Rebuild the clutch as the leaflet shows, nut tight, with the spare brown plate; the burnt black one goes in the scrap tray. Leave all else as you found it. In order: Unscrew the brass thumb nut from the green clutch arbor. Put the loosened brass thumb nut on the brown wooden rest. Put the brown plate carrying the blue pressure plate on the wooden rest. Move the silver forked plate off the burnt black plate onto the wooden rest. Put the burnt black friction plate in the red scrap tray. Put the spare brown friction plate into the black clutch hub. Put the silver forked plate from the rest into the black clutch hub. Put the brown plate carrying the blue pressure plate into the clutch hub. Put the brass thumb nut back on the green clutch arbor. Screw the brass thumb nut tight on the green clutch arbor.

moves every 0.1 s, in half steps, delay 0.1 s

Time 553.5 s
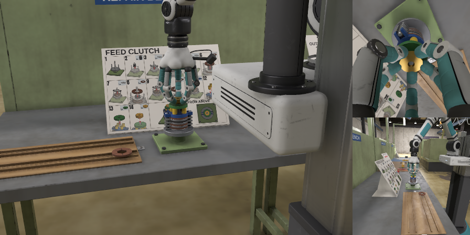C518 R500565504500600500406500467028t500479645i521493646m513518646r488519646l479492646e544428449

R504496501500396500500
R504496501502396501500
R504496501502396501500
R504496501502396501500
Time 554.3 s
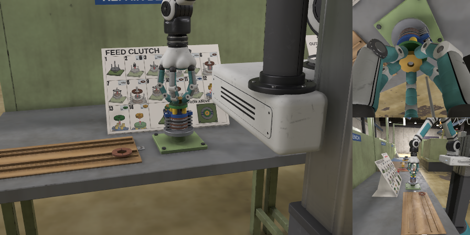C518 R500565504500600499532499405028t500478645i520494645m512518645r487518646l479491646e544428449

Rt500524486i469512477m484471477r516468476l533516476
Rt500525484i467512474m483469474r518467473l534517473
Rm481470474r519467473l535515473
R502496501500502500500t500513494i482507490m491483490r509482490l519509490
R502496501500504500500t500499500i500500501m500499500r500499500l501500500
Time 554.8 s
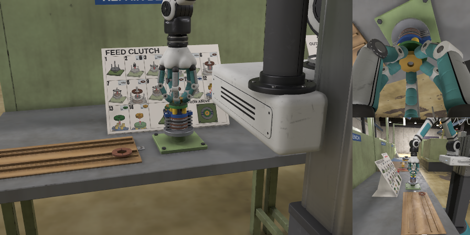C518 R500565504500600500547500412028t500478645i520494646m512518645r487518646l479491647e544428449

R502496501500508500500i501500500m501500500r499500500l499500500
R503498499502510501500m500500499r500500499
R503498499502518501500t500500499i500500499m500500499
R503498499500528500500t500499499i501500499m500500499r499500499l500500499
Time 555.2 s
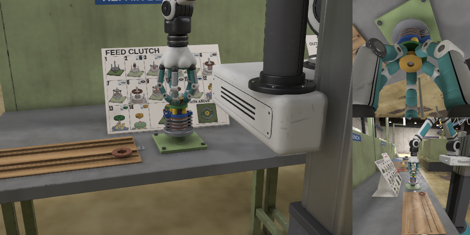C518 R500565504500600500543500410033t500476646i522493646m514520646r485521647l476491647e544428449

R503498499500552500500t500495500i505498500m503504500r496503500l496498499
R503498499500582500500t500492500i507498500m504505500r495504499l493498499
R503498499500598500500t500495501m504505501r496504500l494499500
R503498499500602500500i503499501m502502501r499502500l497500500
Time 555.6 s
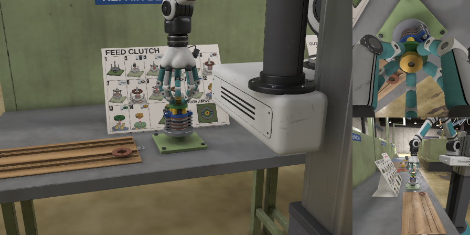C518 R500565504500600500495500400043t500470646i527491646m517524646r482524646l472490646e544428449

R503498499500602500500
R501498496500602500500
R501498496500602500500l501501500
R503498499500602500500
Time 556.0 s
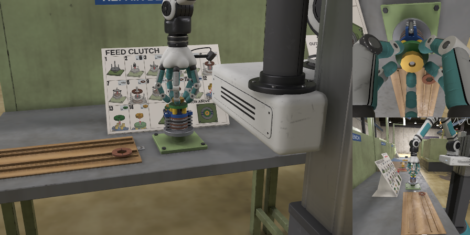C518 R500565504500600500427500432046t500469646i529491647m518525647r481526646l470490646e544428449

R503498499500604500500r500499500
R503498499500604500500
R503498499500602500500
R503498499500602500500
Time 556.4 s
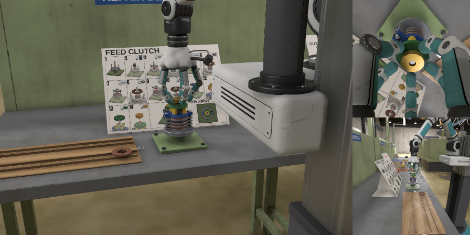C518 R500565504500600500400500493046t500469646i529491647m518525647r481525646l471491646e544428449

R503498499500602500500
R503498499500602500500
R503498499500602500500
R503498499500602500500
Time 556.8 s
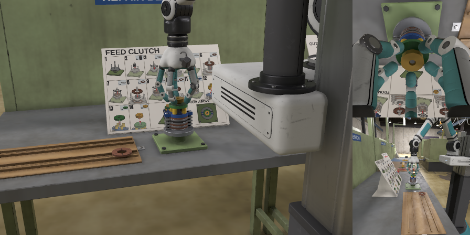C518 R500565504500600500430500572046t500469646i529491647m518525647r481525646l471491646e544428449

R503498499500604500500
R503498499502604501500
R501498498502602501500
R501498498499602502500
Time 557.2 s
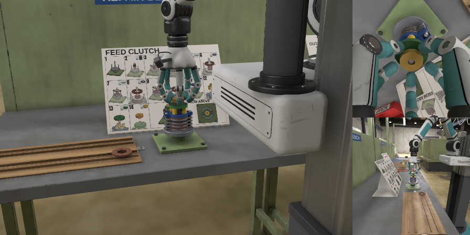C518 R500565504501600500492500600046t500469646i529491647m518525647r481525646l471491646e544428449

R503498499499602502500
R503498499500602500500
R503496497500602500500
R503498497500602500500
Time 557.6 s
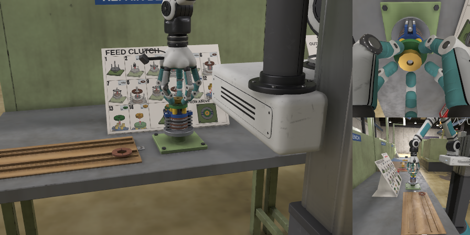C518 R500565504500600500571500571046t500469646i529491647m518525647r481525646l471491646e544428449

R503498499500604500500
R503498499500604500500
R503498499500602500500
R503498499501602498500
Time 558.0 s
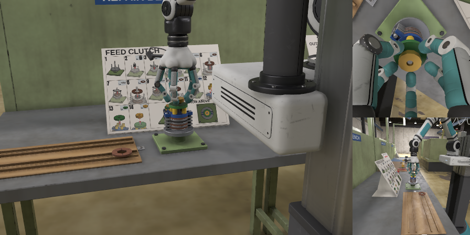C518 R500565504500600499600500501046t500469646i529491647m518525647r481525646l471491646e544428449

R503498499501602498500
R501498498502590501500
R501498498502552501500
hold
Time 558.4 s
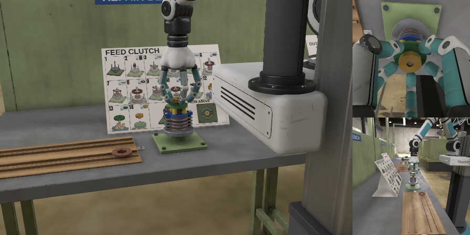C518 R500565504500600500578500437046t500469646i529491647m518525647r481525646l471491646e544428449

hold
R503498499500496500500i499500500m500499500
R503498499500494500500t500504500i495501500m498496500r502497500l503501500
R503498499500484500500t500507500i492502500m496494500r504495500l507502500
